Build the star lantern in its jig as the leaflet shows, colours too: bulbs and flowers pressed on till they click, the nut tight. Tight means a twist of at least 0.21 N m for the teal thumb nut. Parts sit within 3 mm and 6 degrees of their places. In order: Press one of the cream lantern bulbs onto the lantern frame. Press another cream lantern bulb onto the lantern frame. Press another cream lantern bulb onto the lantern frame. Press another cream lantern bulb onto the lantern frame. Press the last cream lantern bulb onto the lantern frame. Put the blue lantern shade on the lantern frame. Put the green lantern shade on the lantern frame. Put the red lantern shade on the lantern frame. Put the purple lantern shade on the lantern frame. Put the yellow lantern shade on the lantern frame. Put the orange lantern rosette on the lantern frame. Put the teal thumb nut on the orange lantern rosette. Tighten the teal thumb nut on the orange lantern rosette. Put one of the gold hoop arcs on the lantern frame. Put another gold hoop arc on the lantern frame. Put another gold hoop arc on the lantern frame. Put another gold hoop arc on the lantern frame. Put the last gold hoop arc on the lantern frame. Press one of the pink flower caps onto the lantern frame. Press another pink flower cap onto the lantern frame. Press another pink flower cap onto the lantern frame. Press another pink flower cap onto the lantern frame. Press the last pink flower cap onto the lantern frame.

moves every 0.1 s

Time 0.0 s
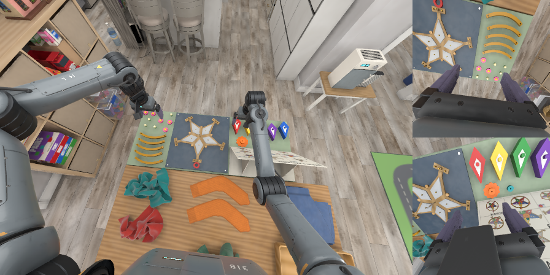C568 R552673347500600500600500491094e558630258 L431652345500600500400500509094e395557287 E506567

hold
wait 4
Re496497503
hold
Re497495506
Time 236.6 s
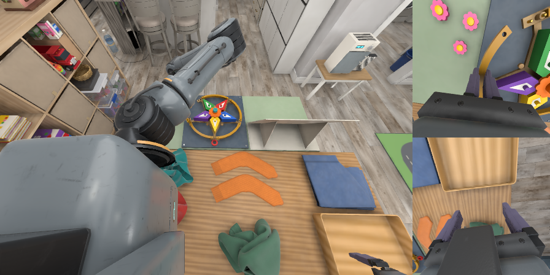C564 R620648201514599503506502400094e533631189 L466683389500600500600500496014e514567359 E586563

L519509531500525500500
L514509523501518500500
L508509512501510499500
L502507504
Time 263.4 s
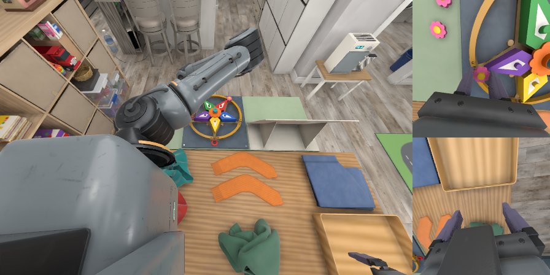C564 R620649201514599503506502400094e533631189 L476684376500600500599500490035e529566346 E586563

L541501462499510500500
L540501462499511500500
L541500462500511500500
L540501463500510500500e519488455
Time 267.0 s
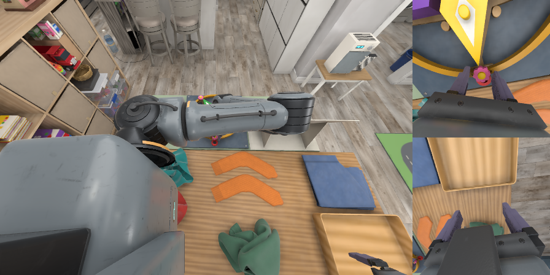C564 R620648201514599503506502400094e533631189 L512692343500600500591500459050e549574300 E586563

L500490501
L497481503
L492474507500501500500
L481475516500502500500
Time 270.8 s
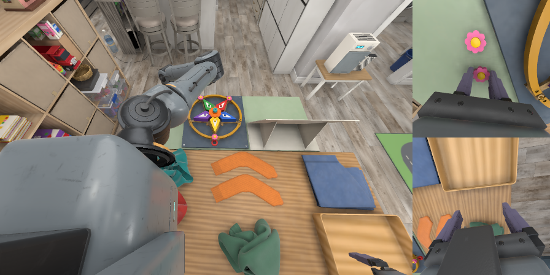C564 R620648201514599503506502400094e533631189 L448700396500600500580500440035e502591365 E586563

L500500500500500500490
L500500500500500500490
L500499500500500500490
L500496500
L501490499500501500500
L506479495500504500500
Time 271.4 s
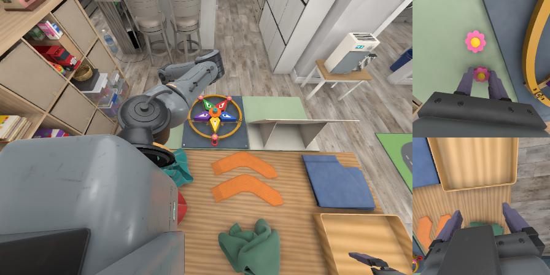C564 R620648201514599503506502400094e533631189 L448697396500600500580500440035e503590365 E586563

L511470490500508500500
L517470484500511500500
L521474479500514500500e528485484
L524485477500516500500e526483484
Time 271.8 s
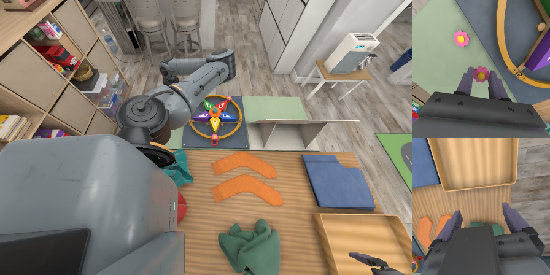C564 R620648201514599503506502400094e533631189 L455685389500600501569501428035e514585359 E586563

L524494477499517500500e523491483
L524499476499517500500e523499480
L524501477500516500500e523500478
L522506479500515500500
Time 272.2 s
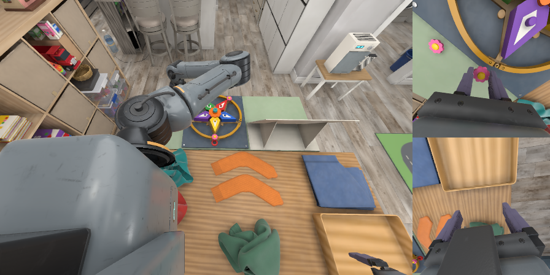C564 R620648201514599503506502400094e533631189 L465684379500600501549500413035e525583350 E586563

L519509481499513500500
L512508487499509500500
L507506494500505500500
L503503498
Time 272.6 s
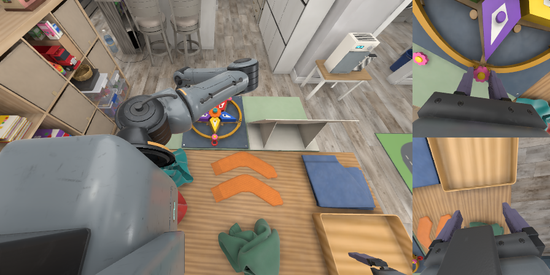C564 R620649201514599503506502400094e533631189 L471687374500600500536500407035e530584344 E586563

hold
hold
L500500500
L500503500500499500500
L500505500
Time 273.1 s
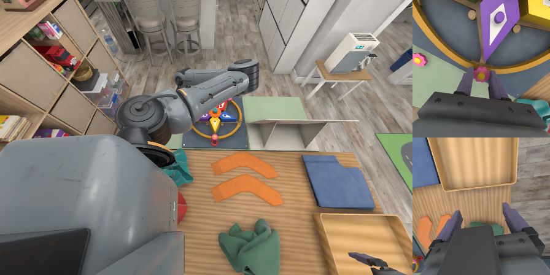C564 R620649201514599503506502400094e533631189 L472688373500600500536500407035e530585344 E586563

L500505500500499500500
L500505500
L500506500
L500506500
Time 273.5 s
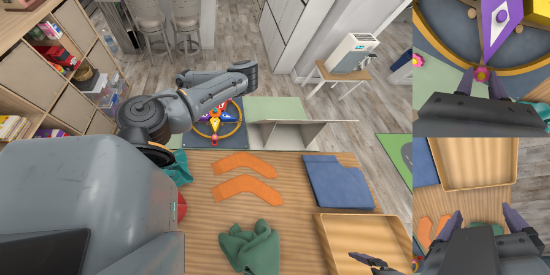C564 R620649201514599503506502400094e533631189 L472690373500600500537500407035e529586344 E586563

L500505500
L500506499
L499505499
L500505499
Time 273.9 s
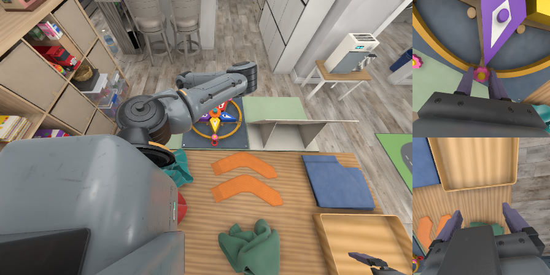C564 R620649201514599503506502400094e533631189 L472692373500600500537500407035e529587344 E586563

L499504499
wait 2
L499502499500500500515
L499501499
L499500499
hold
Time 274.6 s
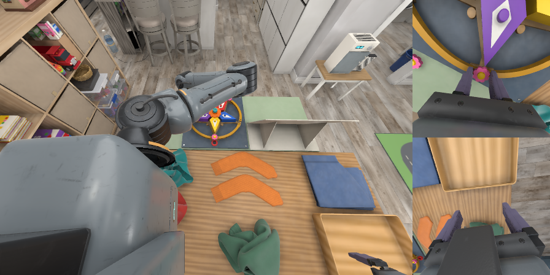C564 R620648201514599503506502400094e533631189 L472692373500600500537500407045e529587344 E586563

L499497499
L500492501
L499488504500501500500
L496487509500503500500
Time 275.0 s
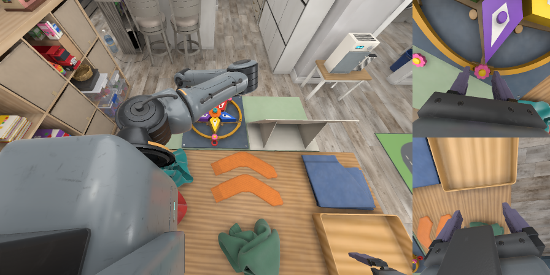C564 R620648201514599503506502400094e533631189 L471688374500600500536500407050e529585344 E586563

L490491520500508500500
L485497531500513500500
L481502539500515500500
L479505543500517500500
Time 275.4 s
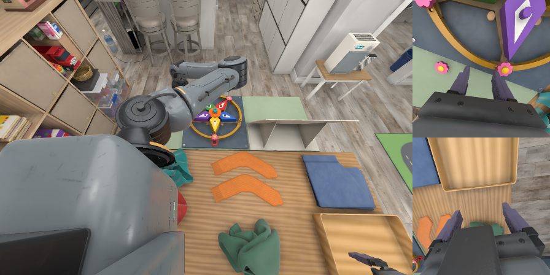C564 R620648201514599503506502400094e533631189 L464687389500600500517500401050e522587352 E586563

L479508544501518500500
L479509543501517500500
L481509540500516500500
L483508536500514500500
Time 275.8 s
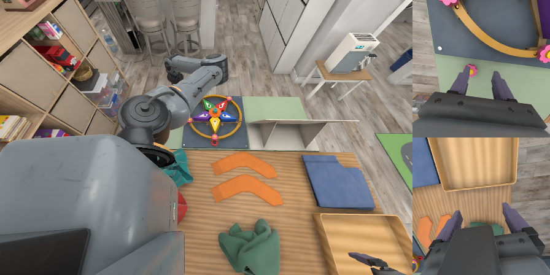C564 R620648201514599503506502400094e533631189 L456691407500600500491500400050e507592362 E586563

L489505524501509500500
L494503513501505500500
hold
hold
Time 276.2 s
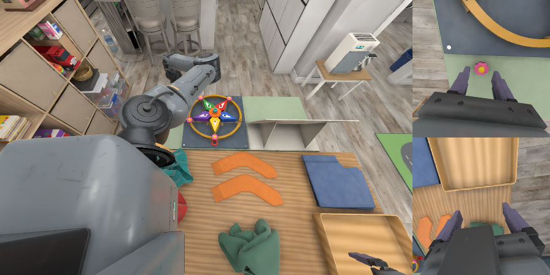C564 R620648201514599503506502400094e533631189 L453692412500600500484500401050e500593365 E586563

L500500500
hold
L500501500
L501505500
L501510500
L501513500
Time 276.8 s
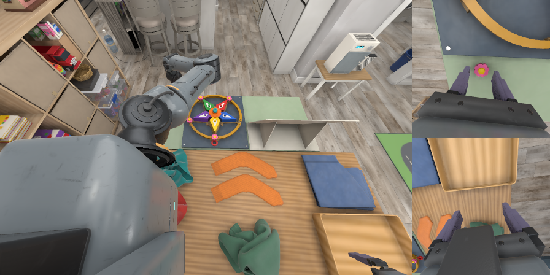C564 R620648201514599503506502400094e533631189 L453695412500600500485500401050e500594365 E586563

L500513500
L500511500
L500508500
L500504500
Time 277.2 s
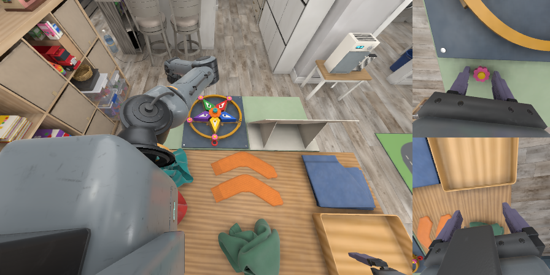C564 R620649201514599503506502400094e533631189 L453699412500600500485500401050e498596365 E586563

L500502500
hold
hold
L500499500500500500460
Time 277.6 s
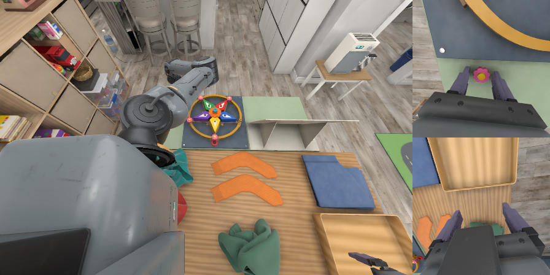C564 R620649201514599503506502400094e533631189 L453700412500600500485500401050e498596365 E586563

L500499500500500500460
L500500500500500500460
L500501500500500500460
L500500500500500500490
L500500500500500500490
L500500500500500500490
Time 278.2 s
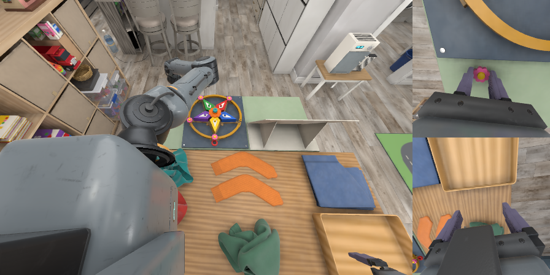C564 R620649201514599503506502400094e533631189 L453700412500600500485500401035e498596365 E586563

L500496500
L500491500
L501481500
L501472499
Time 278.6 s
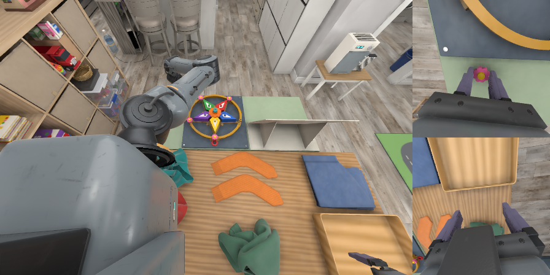C564 R620649201514599503506502400094e533631189 L453697412500600500485500401035e500594365 E586563

L504468499e511483499
L510467497500501500500e514474499
L523468491499502500500e523466493
L536470485499503500500e531463486
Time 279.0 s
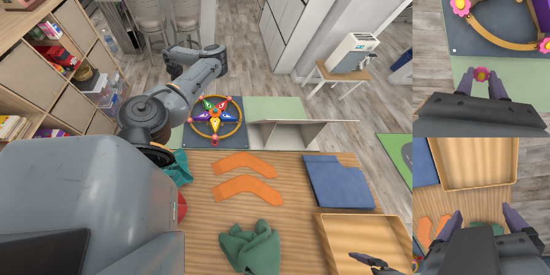C564 R620648201514599503506502400094e533631189 L459681410500600500483500401035e507583363 E586563

L545477481500503500500e537469478
Re500501500 L549486479500503500500e538480472
L549494479499504500500
L550498479499504500500
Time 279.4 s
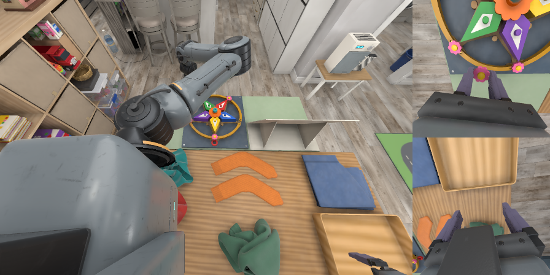C564 R620648201514599503506502400094e533631189 L479674402500600500478500402035e523573352 E586563

L551500479500504500500
L551501479500504500500
L550501479500504500500
L550502480500504500500
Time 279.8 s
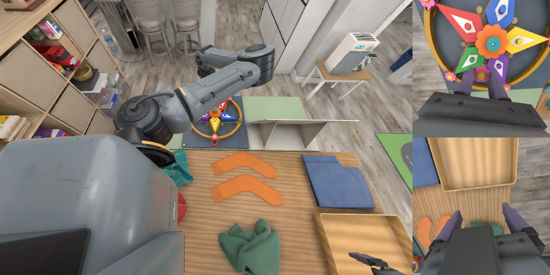C564 R620648201514599503506502400094e533631189 L502674392500600500472500404035e536571337 E586563

L551505480500504500500e519501466
L551508479500504500500e517504466
L550511479500504500500e514504469
Re500499500 L550512479500504500500e511502474
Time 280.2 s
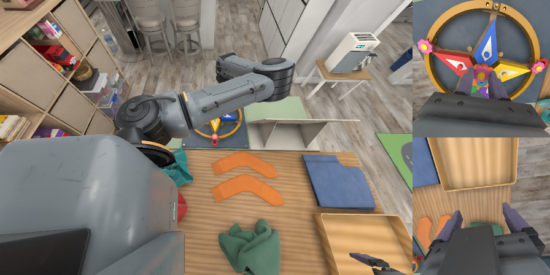C564 R620648201514599503506502400094e533631189 L524676384500600500466500406035e544571322 E586563

L550512480500503499500
L550512480500503499500
L546513481500504500500
L540513483500504500500
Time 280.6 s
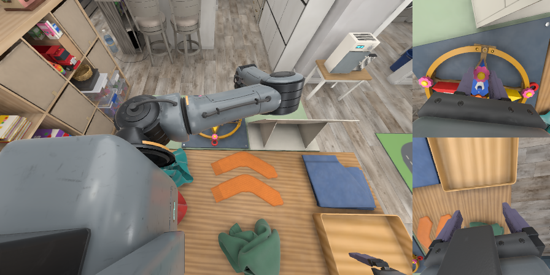C564 R620648201514599503506502400094e533631189 L545682375500600500461500408035e547573313 E586563

L528512489
L514510494
L505507498
L502504500
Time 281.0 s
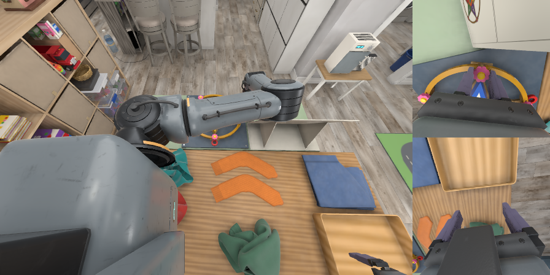C564 R620648201514599503506502400094e533631189 L553687371500600500460500409035e547575310 E586563

L500502500
hold
hold
hold
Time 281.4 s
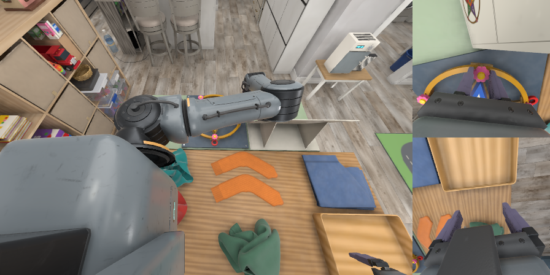C564 R620648201514599503506502400094e533631189 L554687371500600500460500409035e547576311 E586563

L500501500500503500500
L500503500500507500500
L500505499500509500500
L500506499500508500500
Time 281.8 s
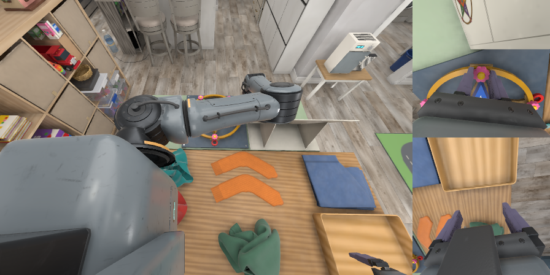C564 R620648201514599503506502400094e533631189 L553689371500600500451500413035e547578310 E586563

L501506500
L501505500
L500505500
L499506500
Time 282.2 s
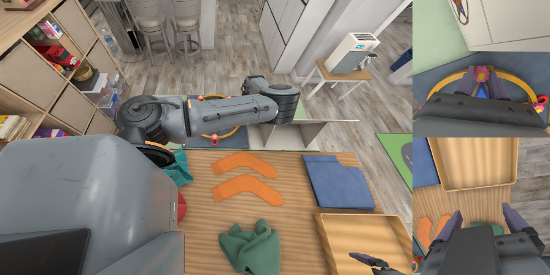C564 R620648201514599503506502400094e533631189 L554691371500600500449500414035e547580310 E586563

L499506500
L499506500
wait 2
L500503500500500500530
L500501500
hold
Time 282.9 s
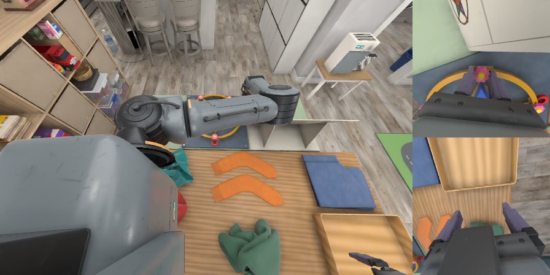C564 R620648201514599503506502400094e533631189 L554691371500600500449500414035e547580310 E586563

L499499500
L499495500
L499488501
L495477503e501481500
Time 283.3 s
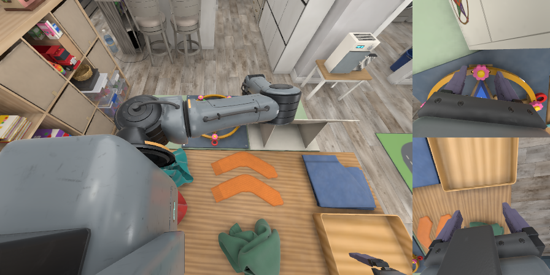C564 R620648201514599503506502400094e533631189 L553689371500600500449500414065e548578310 E586563

L490466506e501475500
L483461509
L479461511
L477460511
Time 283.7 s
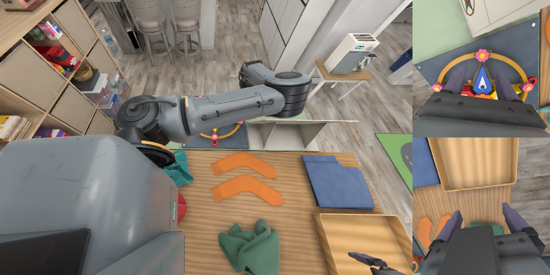C564 R620649201514599503506502400094e533631189 L547674375500600500449500414065e547569310 E586563

L476459512
L476460512
L476461512e492470510
L476465512e489466513
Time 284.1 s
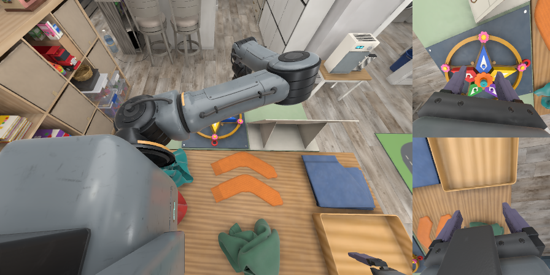C564 R620649201514599503506502400094e533631189 L537658379500600500449500414065e545557313 E586563

L476471513e490475512
L475483512e493489513
L476495511e494497515
L478504511
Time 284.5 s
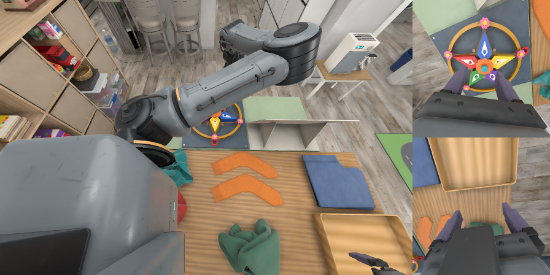C564 R620648201514599503506502400094e533631189 L525647385500600500449500414065e542550319 E586563

L481509510
L487509507
L493506504
L498503502
